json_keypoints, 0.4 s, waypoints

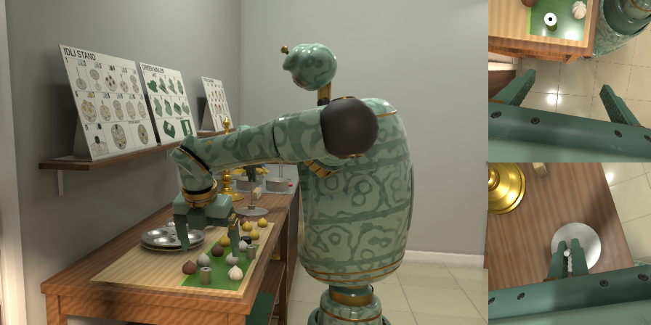R 387 -482 145, -4 -48 -88, -100 9 0, 8. L 313 390 154, -4 -36 -93, -99 10 0, 101. Base. Camera 74 1203 448, 20 -97 -14, -98 -20 1
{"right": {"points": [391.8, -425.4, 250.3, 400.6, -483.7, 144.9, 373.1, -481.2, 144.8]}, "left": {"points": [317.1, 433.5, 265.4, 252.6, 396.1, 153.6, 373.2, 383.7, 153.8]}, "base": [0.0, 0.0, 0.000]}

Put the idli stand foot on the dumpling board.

{"right": {"points": [383.2, -401.1, 319.1, 402.4, -456.3, 213.8, 382.6, -459.2, 213.6]}, "left": {"points": [284.5, 493.1, 312.8, 217.0, 476.8, 195.3, 346.3, 462.9, 194.9]}, "base": [-0.1, -0.1, 0.000]}
